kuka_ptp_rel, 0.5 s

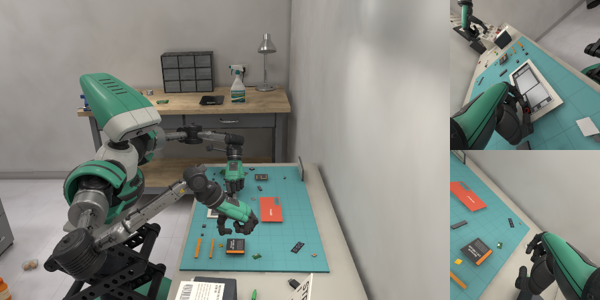R joints 96 80 -54 106 86 -80 16, 540 -359 140, 0 0 -100, 98 18 0, 16, tips 17 25 106, 17 69 107, 6 43 74, -10 40 66, -22 39 60. L joints 90 47 -68 104 104 -72 -37, 497 66 14, 0 0 -100, 1 100 0, 7, tips 18 -31 107, 18 -62 108, 6 -45 62, -10 -42 56, -22 -42 51. Torso joints 135. Base. Camera 583 -1165 752, -8 91 -40, 100 6 -4

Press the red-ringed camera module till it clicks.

R: GRIP(15.9)
L: PTP_REL {A1 0.06, A2 0.08, A3 0.09, A4 0.17, A5 0.06, A6 -0.08, A7 0.14}
L: GRIP(5.6)
L: SET_thumb({thumb_x 0.0, thumb_y -2.3, thumb_z -0.1})
L: SET_index({index_x 0.0, index_y 0.6, index_z -0.1})
L: SET_middle({middle_x 0.0, middle_y 1.5, middle_z 10.1})
L: SET_ring({ring_x 0.6, ring_y 1.7, ring_z 8.9})
L: SET_little({little_x 0.5, little_y 2.1, little_z 6.6})
